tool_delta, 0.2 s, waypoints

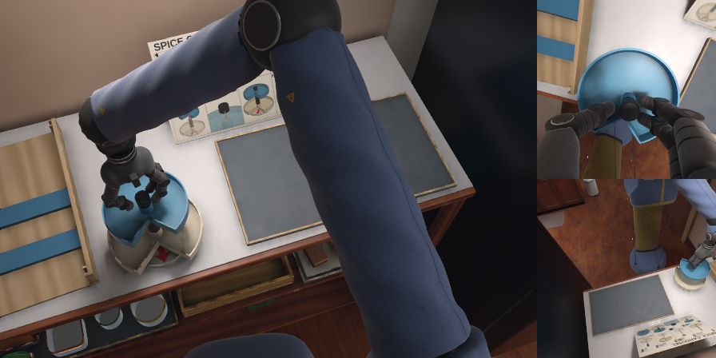R -295 1116 614, 0 100 0, 85 0 52, 37, tips 0 -31 177, 15 29 178, -15 29 178. Base. Camera 1339, 0 86 51, 100 0 0

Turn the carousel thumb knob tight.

R498500500501501446501t500500500i500500500m500501500 B500500500
